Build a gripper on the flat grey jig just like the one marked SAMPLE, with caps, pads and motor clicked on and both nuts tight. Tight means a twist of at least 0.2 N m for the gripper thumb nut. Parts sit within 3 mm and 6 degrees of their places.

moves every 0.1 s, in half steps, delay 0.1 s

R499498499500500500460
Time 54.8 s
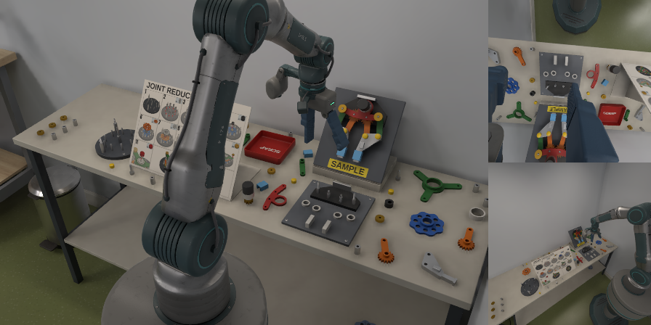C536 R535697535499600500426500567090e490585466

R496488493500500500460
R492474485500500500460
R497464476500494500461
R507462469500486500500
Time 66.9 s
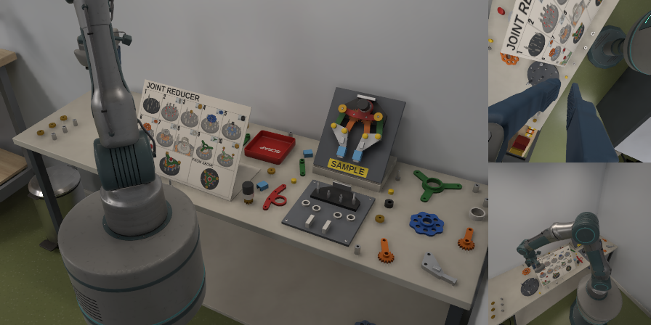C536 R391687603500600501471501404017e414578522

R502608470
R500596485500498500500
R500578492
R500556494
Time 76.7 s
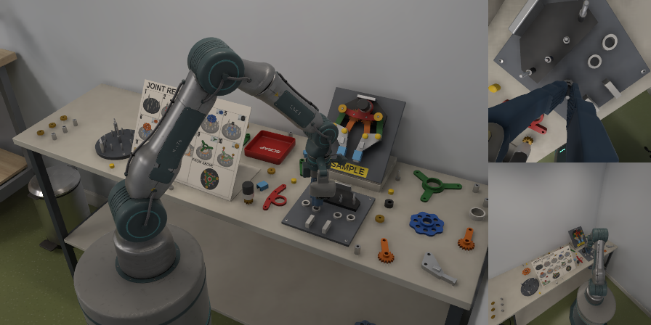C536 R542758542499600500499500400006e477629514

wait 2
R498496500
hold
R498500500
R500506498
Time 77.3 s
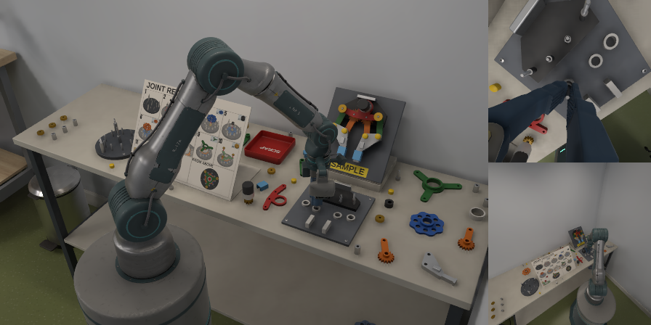C536 R541758542499600500499500400006e477629514

R500508498
R498506500
R496506500
R496506500
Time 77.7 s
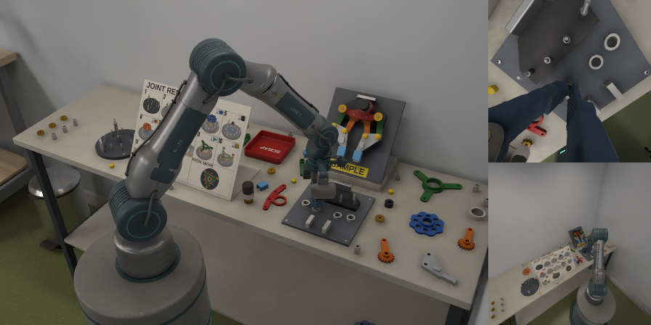C536 R542760542499600500499500400006e478630514

R498506500
R498506500
hold
R498500500
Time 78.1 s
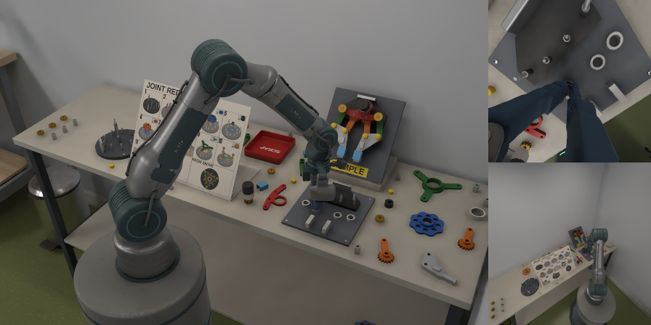C536 R542761542499600500499500400006e479630515

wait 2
R498500500500500500510
R498500500500500500508
hold
R498498500
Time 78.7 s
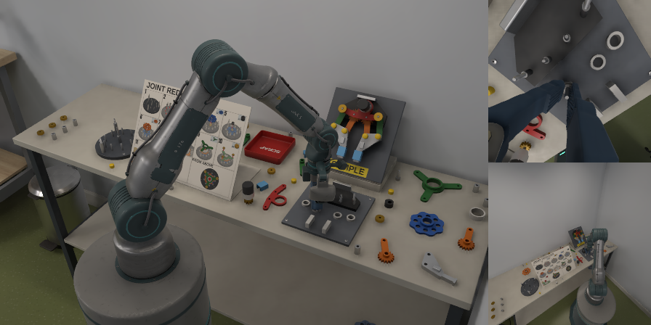C536 R542762542499600500499500400014e479631515

hold
R496496498
R496498496
hold
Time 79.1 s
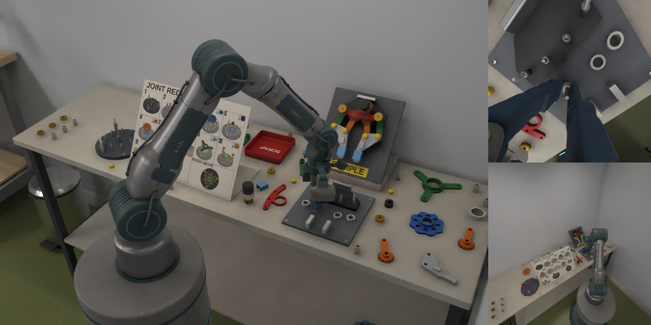C536 R541762542499600500499500400014e479631515

hold
R498496500
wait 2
R498480500
R498462498
R496446498
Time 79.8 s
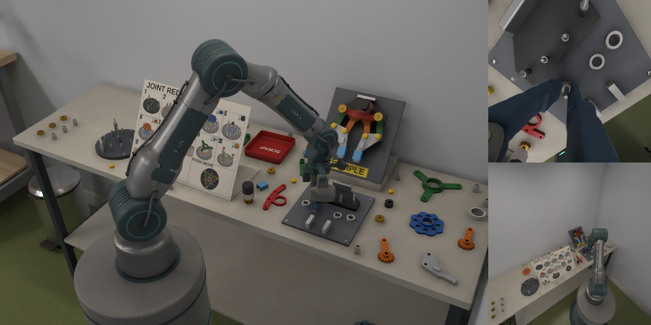C536 R542761542499600500499500400014e479630514

R490444498500502500503
R474450500500506500500
R450462501500512500500
R418476502500522500500
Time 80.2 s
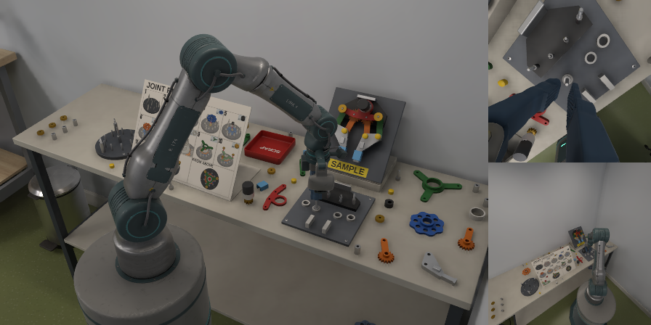C536 R540750542499600500497500400017e472625512

R394486503500530500500
R378492508500534500500
R370496512500536500500
R365498518500538502500
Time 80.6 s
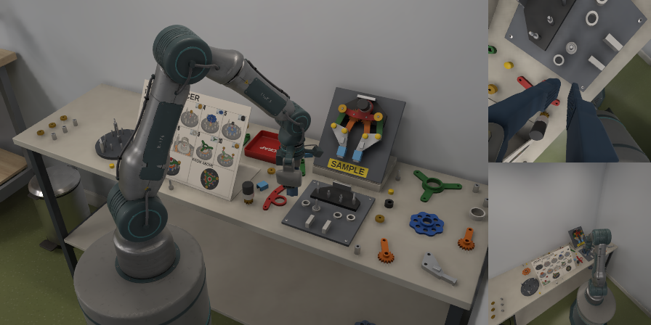C536 R520747542500600500478500402017e458618509

R365498525501540502500
R368498529501542502500
R368498534501542502500
R370500537502540504500
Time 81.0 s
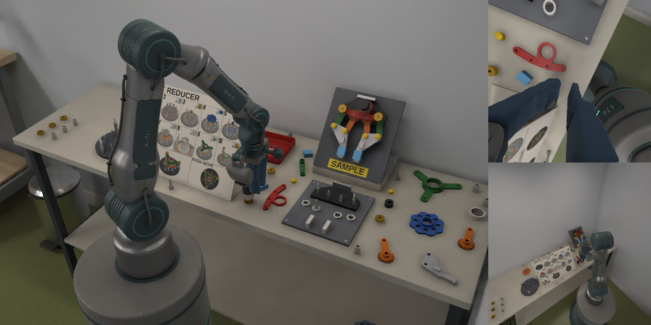C536 R493747547501600500451500413017e442613506

R369498540502540503500
R370498544502542503500
R371498547503542503500
R373500553501542504500
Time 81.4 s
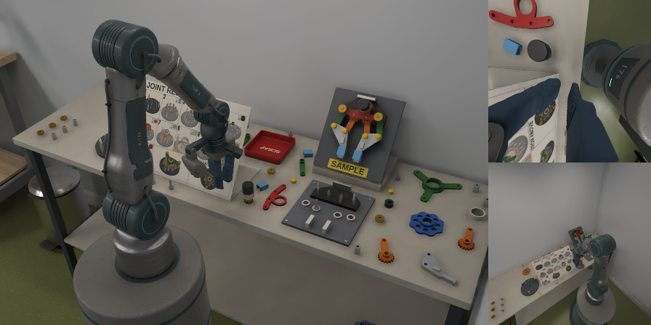C536 R464747556502600500425501433017e430611502

R377500556502542504500
R383500564502542504500
R392500566502540504500
R410508562503534504500
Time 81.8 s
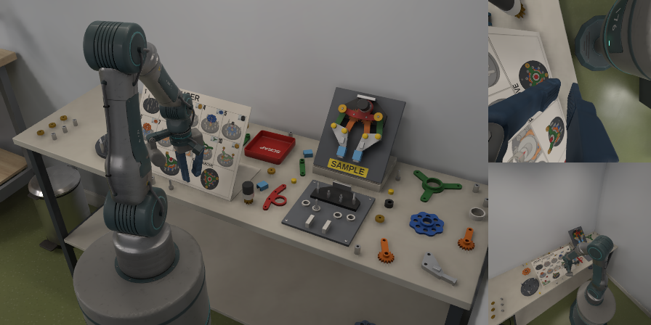C536 R440748567502600499409501458017e426612508

R429516550502526505500
R454522533502516505500
R476522518501508503500
R493514504501504502500
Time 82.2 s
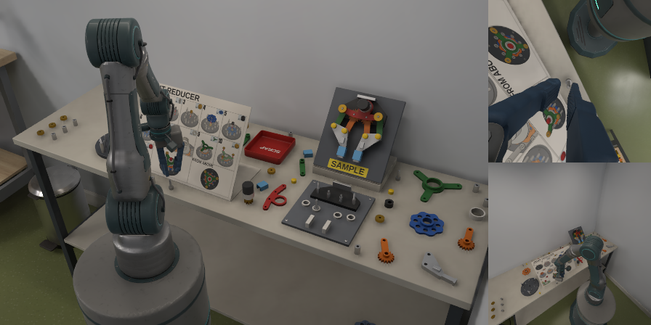C536 R428751576501600499404501473017e424613515

hold
R501500498
hold
hold
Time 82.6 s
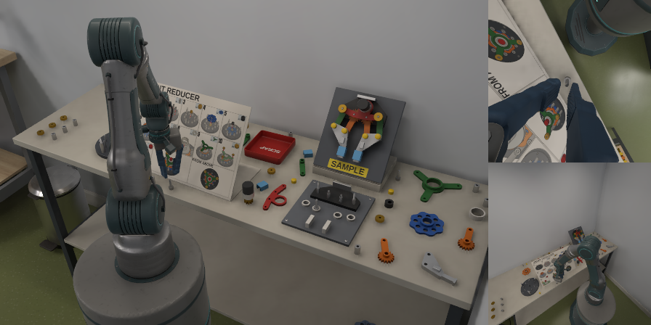C536 R427753577500600500403500475017e424614518

R501512498
R501526498
R501540498
R501544498
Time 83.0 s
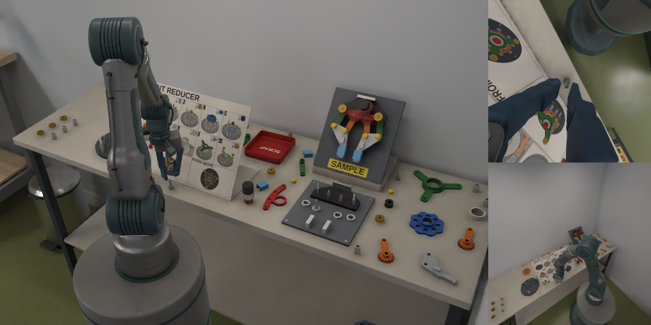C536 R427756577500600500403500475017e424615521

R502536499
R502522499
R502508499
R501502496
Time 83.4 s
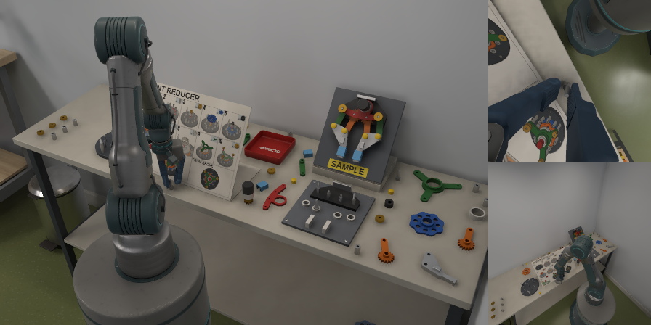C536 R427764577500600500403500475017e425618529

hold
hold
R501496498500500500483
hold
hold
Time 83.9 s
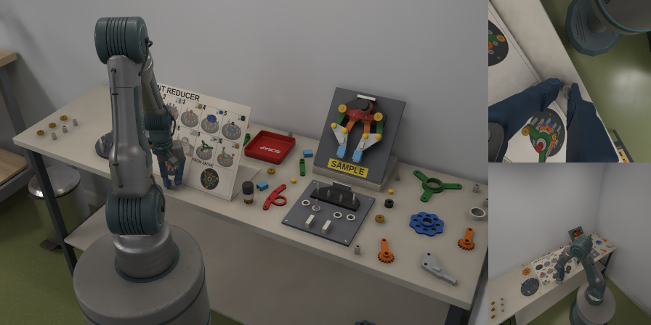C536 R427764577500600500403500475017e425618529

R499498498
hold
hold
hold
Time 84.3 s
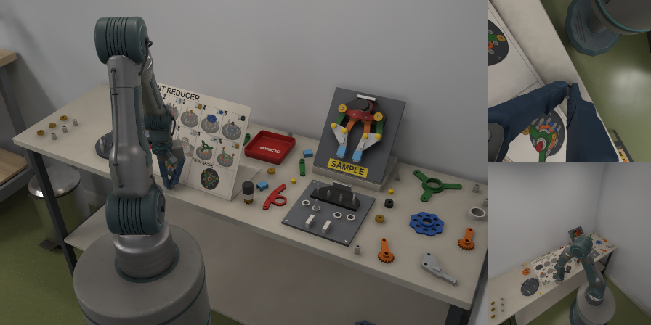C536 R427764577500600500403500475006e425618529

hold
hold
hold
R503498495
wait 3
R499480498
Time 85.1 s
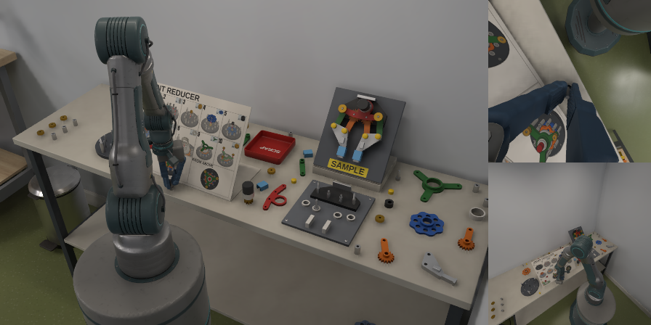C536 R428764577500600500403500475006e425618528

R501460498
R505432495
R514418493
R535416486
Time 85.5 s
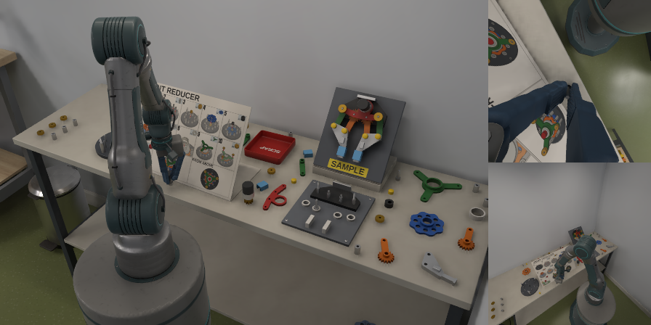C536 R428757577500600500403500475006e425615521

R557428480
R587452469
R609476463
R623492456499500498500
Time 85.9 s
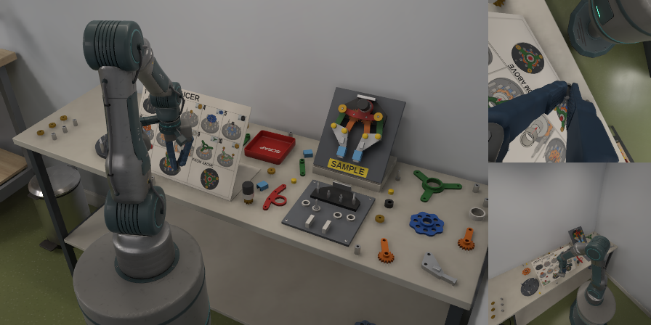C536 R438742573499600500403499475006e426611506

R630496454
R633498452
R635500453
R635500453
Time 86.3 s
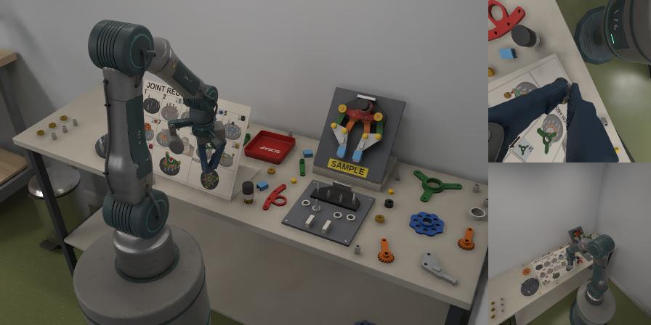C536 R464741565498600501403498475006e431611504

R633500452
R633500452
R633500452
R633498452
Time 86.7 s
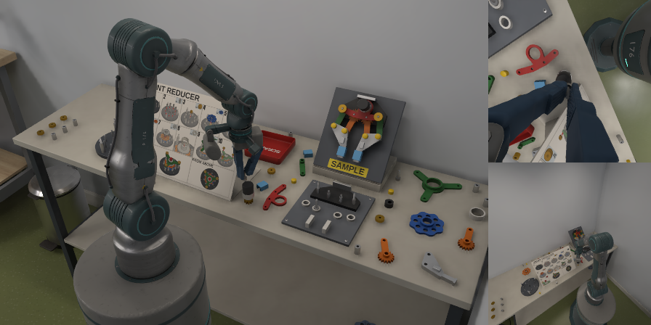C536 R491741556498600501403499475006e441613507

R631498452
R633500452
R632500454
R632502454
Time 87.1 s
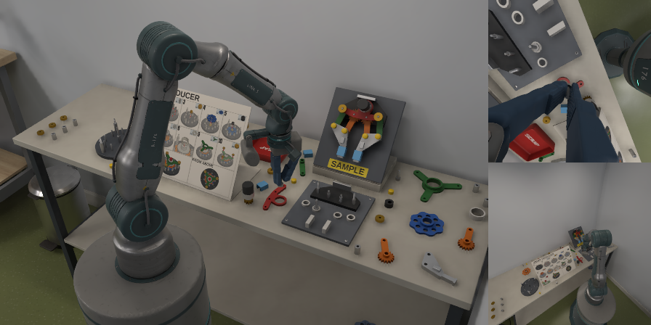C536 R521741546498600501403499475006e459618509

R628506453
R621522458
R607538462
R577556473
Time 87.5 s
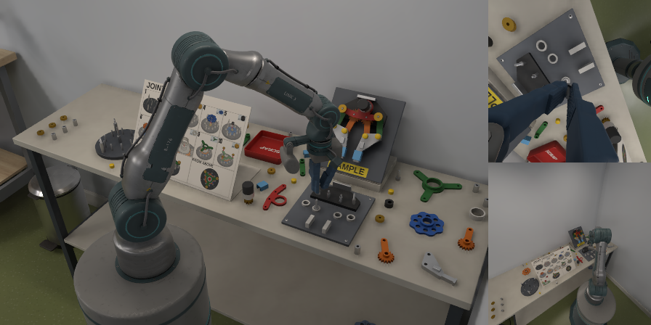C536 R547744537498600501403499475006e476627509

R546564483
R519558492
R505542495
R501520498
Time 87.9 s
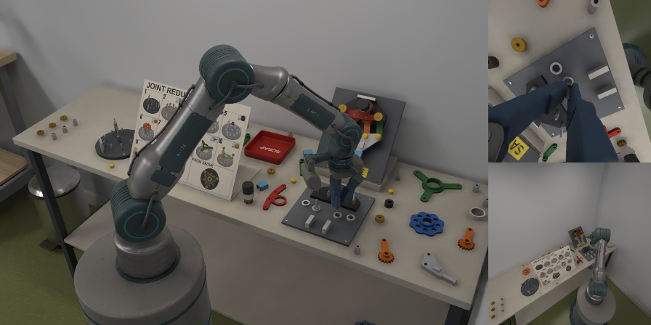C536 R556755534499600501403499475006e484633510

R498506499
hold
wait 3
R496496501
R495496503
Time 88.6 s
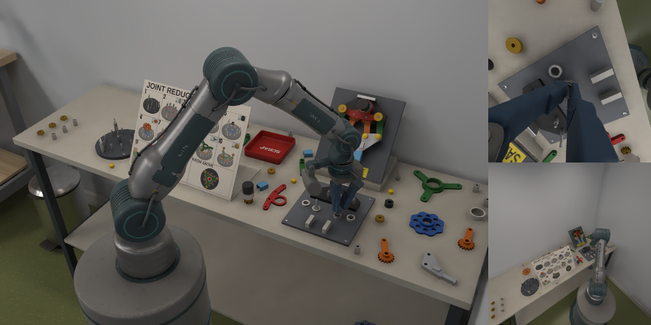C536 R556758534500600501403500475006e485634511

hold
hold
hold
R498500499
R498502499
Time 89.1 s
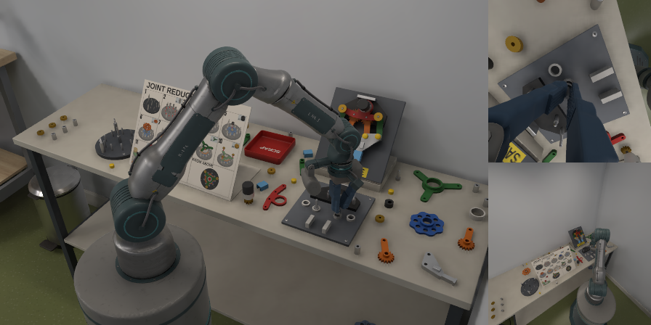C536 R556758535500600500403500475006e485634511

R498506499
R498506499498500499500
R496506499
R496506499
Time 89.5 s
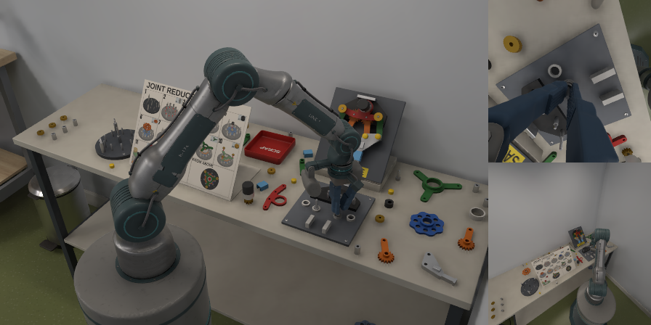C536 R556759534500600500403500475006e486634511

R498508499
R498508499
R498506499
hold
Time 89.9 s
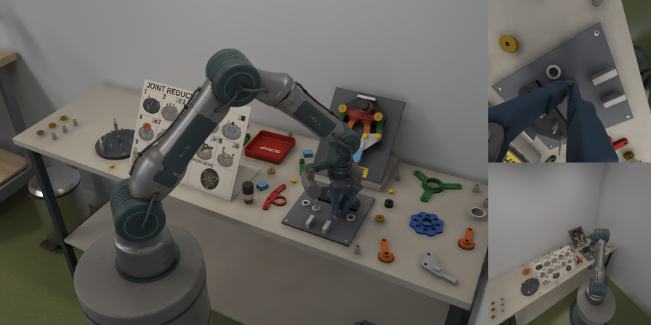C536 R555761534499600500403499475006e487635512

hold
R498498499
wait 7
R498498499500500500510
R498498499500500500508
R498500499
hold
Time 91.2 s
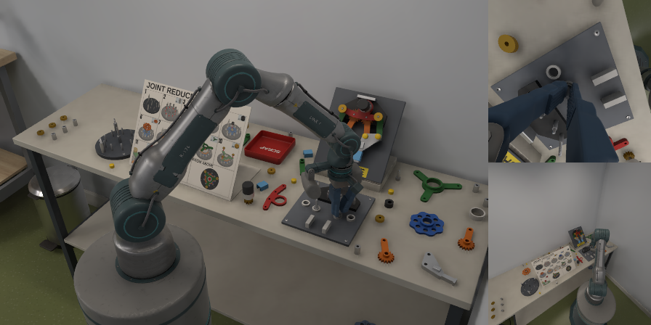C536 R556761534499600500403499475007e487635511

hold
R496498501
hold
hold
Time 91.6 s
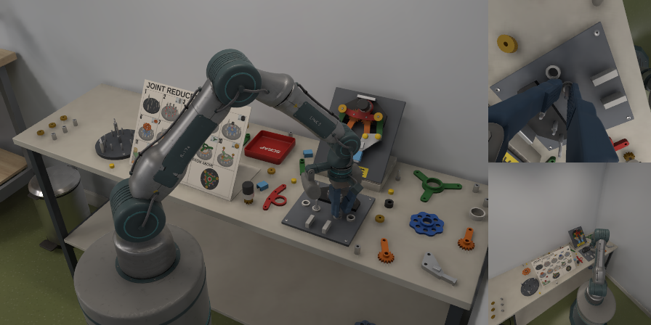C536 R555762534499600500403499475014e487635512

R496494499
R494480498
R494460498
R496436501
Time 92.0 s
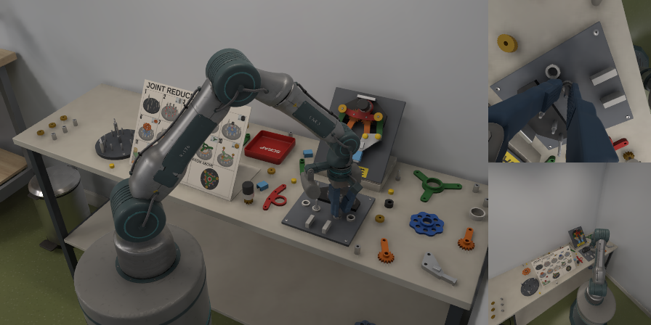C536 R555761534499600500403499475014e486635511

R497418503500500500503
R495410517
R492414537500502500500
R488434567502504501500
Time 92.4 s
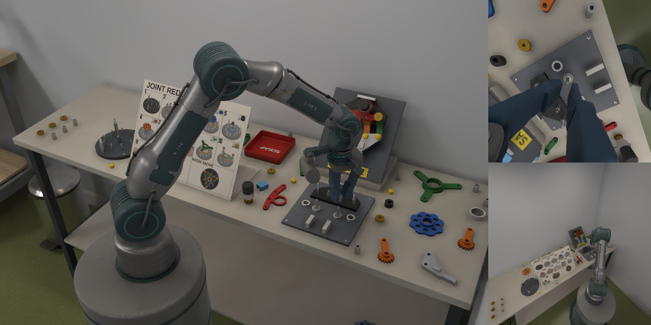C536 R555746535500600500403500475017e479629510

R485458591502506501500
R480480613502508500500
R474492625502508500500
R467496630504508501500
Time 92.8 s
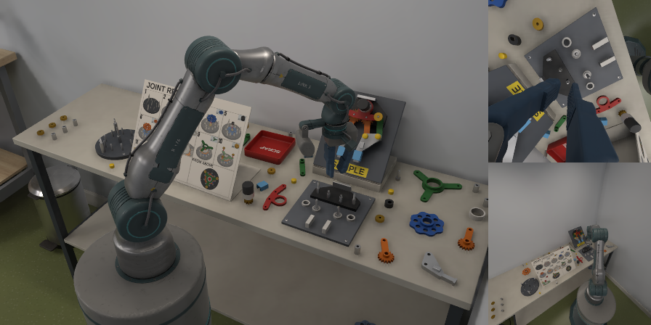C536 R552736553500600500402500479017e476629516

R461498629504508501500
R453498628504508501500
R448498625504506501500
R444498623504506499500
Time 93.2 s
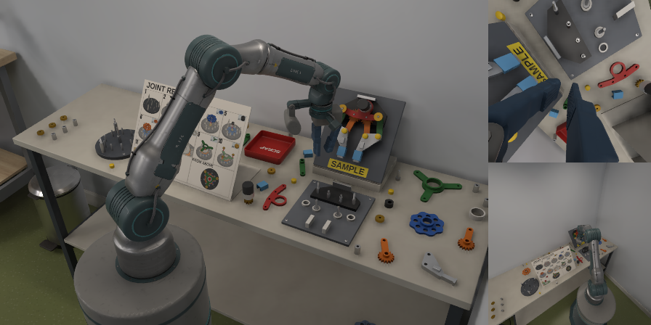C536 R545736579499600502401499485017e475633528

R438498620504506499500
R432498616504506501500
R428498612502506500500
R423498610502506500500
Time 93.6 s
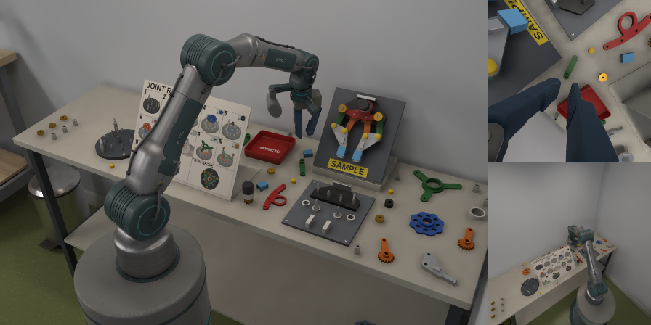C536 R533736604500600503401500489017e471636539

R417498606504506500500
R409496596
R403498587504504500500
R397500569
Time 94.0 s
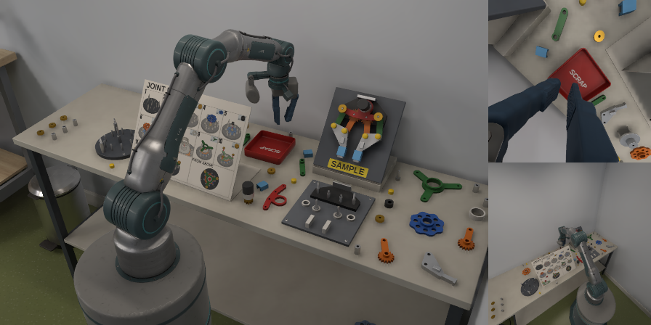C536 R516736626500600504400500493017e465640550

R395506549
R412518531
R435532520
R465538510
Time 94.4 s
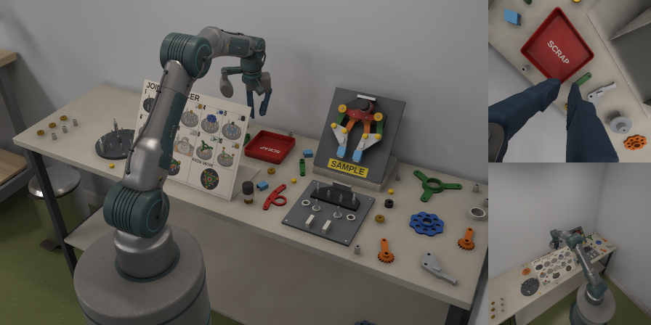C536 R494739639501600504400501494017e455641556

R486532503
R498516498
R500504496
hold
